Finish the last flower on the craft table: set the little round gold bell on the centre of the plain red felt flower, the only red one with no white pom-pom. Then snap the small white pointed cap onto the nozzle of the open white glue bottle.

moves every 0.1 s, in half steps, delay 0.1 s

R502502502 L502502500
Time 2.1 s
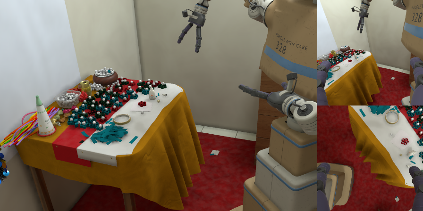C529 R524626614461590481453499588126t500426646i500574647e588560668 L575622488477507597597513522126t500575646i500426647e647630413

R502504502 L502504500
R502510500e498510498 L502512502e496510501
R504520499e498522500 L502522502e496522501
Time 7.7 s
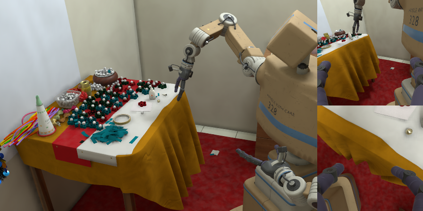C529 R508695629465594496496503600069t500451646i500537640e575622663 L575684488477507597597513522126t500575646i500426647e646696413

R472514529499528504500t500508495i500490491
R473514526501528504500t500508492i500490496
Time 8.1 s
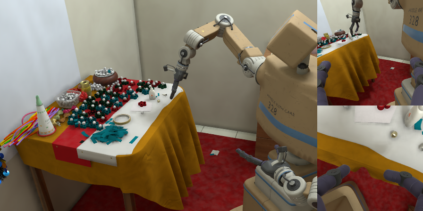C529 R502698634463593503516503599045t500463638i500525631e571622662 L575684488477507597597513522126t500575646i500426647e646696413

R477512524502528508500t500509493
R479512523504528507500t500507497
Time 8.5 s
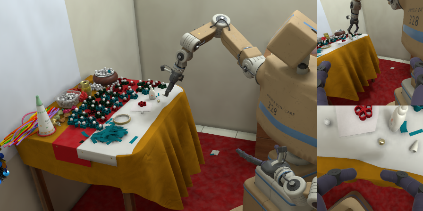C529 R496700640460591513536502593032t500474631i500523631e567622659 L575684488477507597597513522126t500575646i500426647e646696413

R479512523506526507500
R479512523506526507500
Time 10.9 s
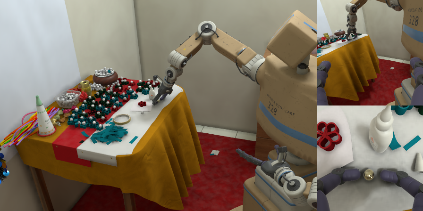C529 R483717650460587530560500580027t500478630i500522630e551627650 L575684488477507597597513522126t500575646i500426647e646696413

R502498500t500504500
R502496500t500503500i500496500
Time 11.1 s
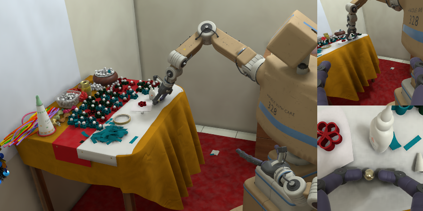C529 R483717650460587530560500580020t500481630i500518630e551626650 L575684488477507597597513522126t500575646i500426647e646696413

R502498500i500495500
Rt500503500
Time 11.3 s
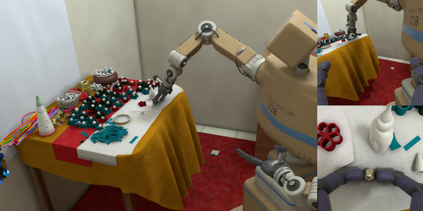C529 R483716650460587530560500580016t500483630i500516630e551626650 L575684488477507597597513522126t500575646i500426647e646696413

Rt500503500i500495500
Rt500504500i500495500
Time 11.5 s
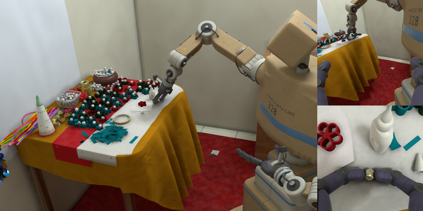C529 R483716650460587530560500580013t500484630i500514630e551626650 L575684488477507597597513522126t500575646i500426647e646696413

Rt500500499i500498499
Rt500501498i500497497
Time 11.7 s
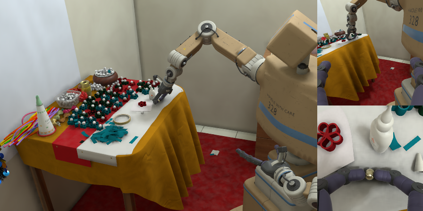C529 R483716650460587530560500580012t500485630i500513631e551626650 L575684488477507597597513522126t500575646i500426647e646696413

hold
Rt500503499i500496498
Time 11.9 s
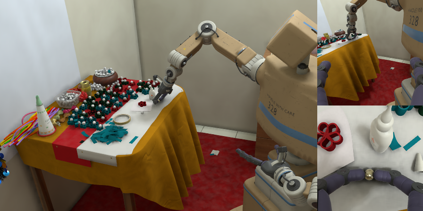C529 R483716650460587530560500580012t500484629i500513630e551626650 L575684488477507597597513522126t500575646i500426647e646696413

R504502501i500496499
hold
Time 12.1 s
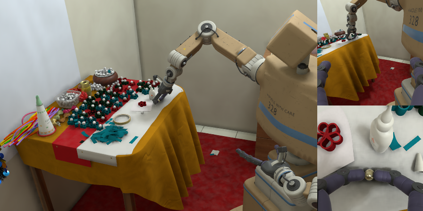C529 R484716650460587530560500580011t500485629i500513630e552626650 L575684488477507597597513522126t500575646i500426647e646696413

hold
R502502500
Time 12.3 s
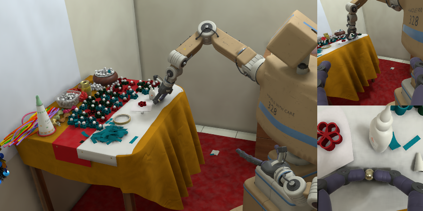C529 R484716650460587530560500580011t500485630i500513630e552626651 L575684488477507597597513522126t500575646i500426647e646696413

hold
R502492500
R502474502
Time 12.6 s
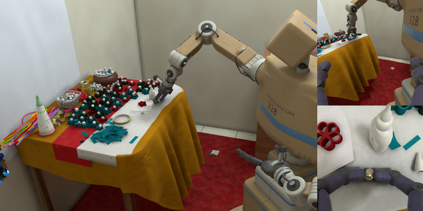C529 R484716650460587530560500580011t500485630i500513630e552626650 L575684488477507597597513522126t500575646i500426647e646696413

R491456498500502500500
R473444490500508502500
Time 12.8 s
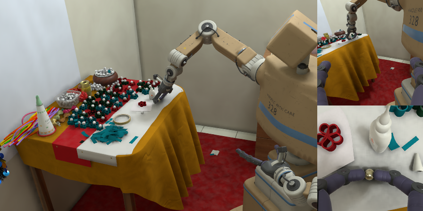C529 R484713650460587530560500580011t500485630i500512630e553624650 L575684488477507597597513522126t500575646i500426647e646696413

R450450478503514503500
R434470470505518503500
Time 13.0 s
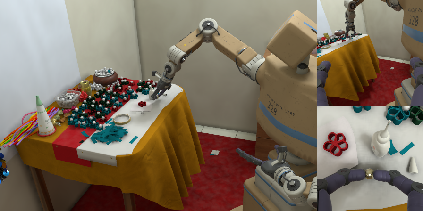C529 R480707649461586532563500577011t500485630i500512630e550621644 L575684488477507597597513522126t500575646i500426647e646696413

R429486467503520503500
R441494472503516503500
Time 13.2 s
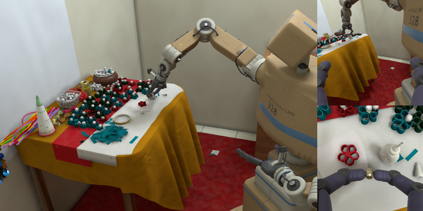C529 R472704645462585536569500573011t500485630i500512630e543621635 L575684488477507597597513522126t500575646i500426647e646696413

R462496484503510503500
R484498491500504502500
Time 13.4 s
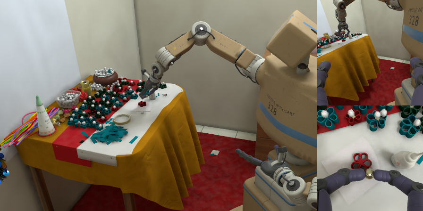C529 R466704643464585539572500569011t500485630i500512630e539622629 L575684488477507597597513522126t500575646i500426647e646696413

R498500498
hold
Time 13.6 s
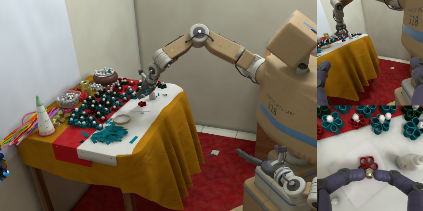C529 R465704642464585539573500568011t500485630i500512630e539622628 L575684488477507597597513522126t500575646i500426647e646696413

hold
R492518508
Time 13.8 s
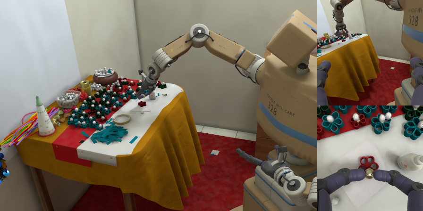C529 R465704642464585539573500568011t500485630i500512630e539622628 L575684488477507597597513522126t500575646i500426647e646696413

R483532514
R485536514
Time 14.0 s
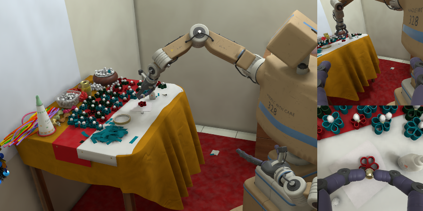C529 R464706643464585539573500568011t500485630i500512630e537625627 L575684488477507597597513522126t500575646i500426647e646696413

R492530508
R497524505500500502500
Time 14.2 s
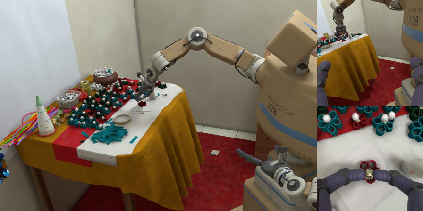C529 R462709644464585539573500568011t500485630i500512630e536627627 L575684488477507597597513522126t500575646i500426647e646696413

R500520502
hold
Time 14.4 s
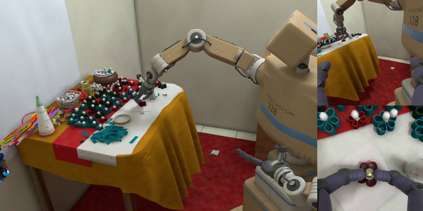C529 R462712645464585539573500568011t500485630i500512630e535628627 L575684488477507597597513522126t500575646i500426647e646696413

hold
hold
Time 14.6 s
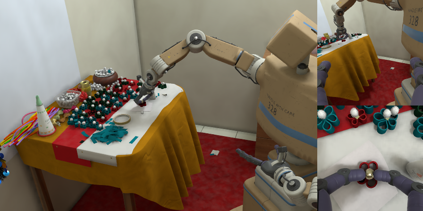C529 R462712645464585539573500568011t500485630i500512630e535628627 L575684488477507597597513522126t500575646i500426647e646696413

hold
R502502500t500501500i500499500
Rt500499500i500501500
Rt500496500i500503500
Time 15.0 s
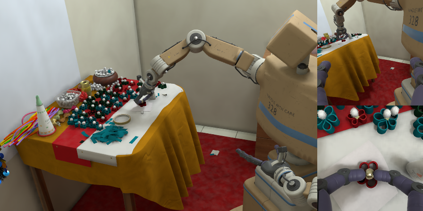C529 R462713645464585539573500568011t500485630i500512631e535628627 L575684488477507597597513522126t500575646i500426647e646696413

Rt500496500i500504500
Ri500505500
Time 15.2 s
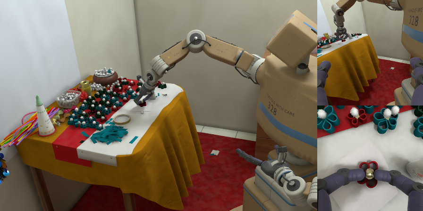C529 R462713645463585539573500568015t500482630i500514630e535628627 L575684488477507597597513522126t500575646i500426647e646696413

hold
hold
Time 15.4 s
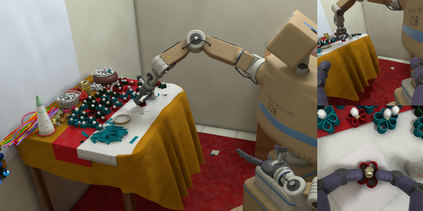C529 R462713645463585539573500568019t500481630i500517631e535628627 L575684488477507597597513522126t500575646i500426647e646696413

hold
hold
R507468496t500497500i500504500
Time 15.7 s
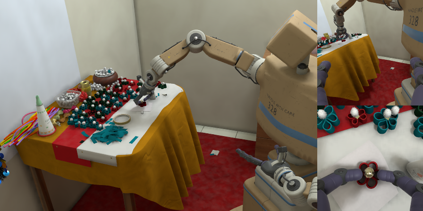C529 R462712645463585539573500568021t500481630i500518631e535628627 L575684488477507597597513522126t500575646i500426647e646696413

R517438492498498498500
R540420495493492495500
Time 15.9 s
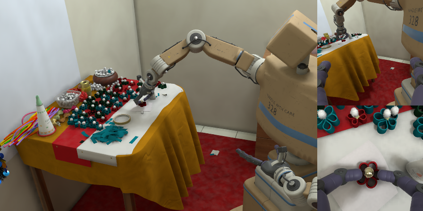C529 R462708644463585539573500568024t500479630i500520631e537624628 L575684488477507597597513522126t500575646i500426647e646696413

R562426505485488489500e556452557
R579440513480486484500
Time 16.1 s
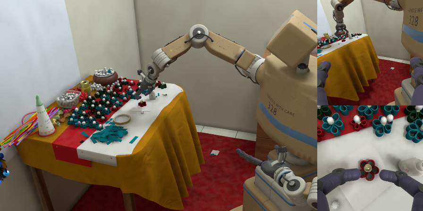C529 R467700644464586535571501571027t500478630i500522631e544619634 L575684488477507597597513522126t500575646i500426647e646696413

R582462519477484479500
R574484529478484474500
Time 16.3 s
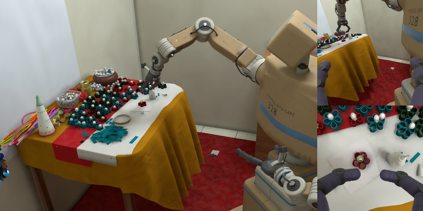C529 R475695645467591526567503574028t500478630i500522631e551616641 L575684488477507597597513522126t500575646i500426647e646696413

R562504541479484470500
R551524554483484469500
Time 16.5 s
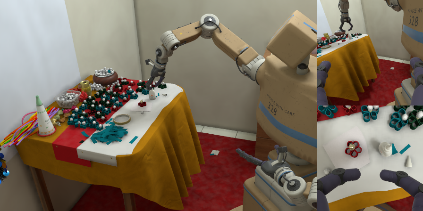C529 R482693648474595517562503578028t500478630i500522631e554617645 L575684488477507597597513522126t500575646i500426647e646696413

R540538561483486469500
R535548564485486469500
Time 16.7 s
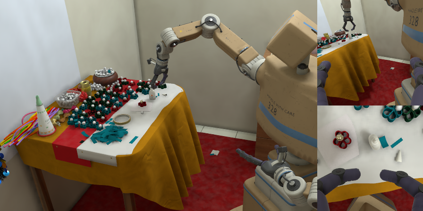C529 R487696653483598510558502581028t500478630i500522631e552619646 L575684488477507597597513522126t500575646i500426647e646696413

R528550563485486469500
R523542556486488474500
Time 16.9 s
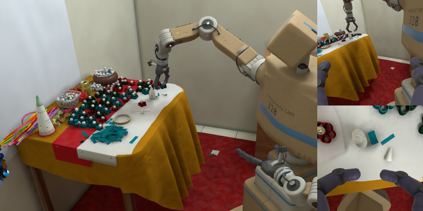C529 R490701659494600503554501584028t500478630i500522631e547623643 L575684489477507597597513522126t500575646i500426647e646696413

R518534545489490480500
R514520526493494489500
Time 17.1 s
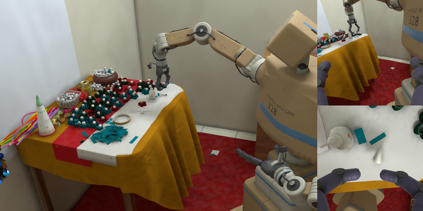C529 R493705665503600498551500586028t500478630i500522631e542628640 L575684488477507597597513522126t500575646i500426647e646696413

R508508508
hold
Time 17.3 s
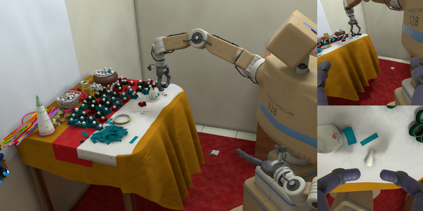C529 R494707667506600496549500587028t500478630i500522631e541630640 L575684489477507597597513522126t500575646i500426647e646696413

hold
hold
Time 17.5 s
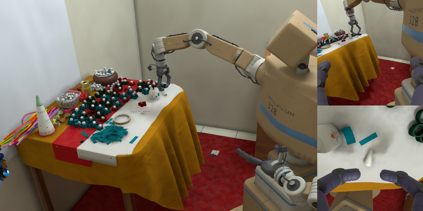C529 R494707667506600496549500587028t500478630i500522631e541630640 L575684488477507597597513522126t500575646i500426647e646696413

hold
R502522498
R503544495500498500500
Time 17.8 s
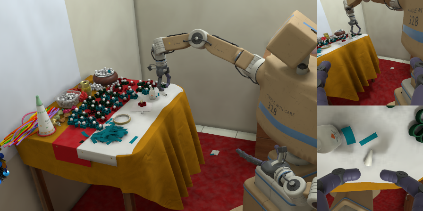C529 R494707667506600496549500587028t500478630i500522631e541631640 L575684488477507597597513522126t500575646i500426647e646696413

R503550495
R501538496500498502500
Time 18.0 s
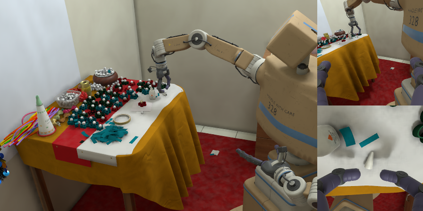C529 R494713667507600496548500588028t500478630i500522631e541633641 L575684488477507597597513522126t500575646i500426647e646696413

R502528500
R502520500
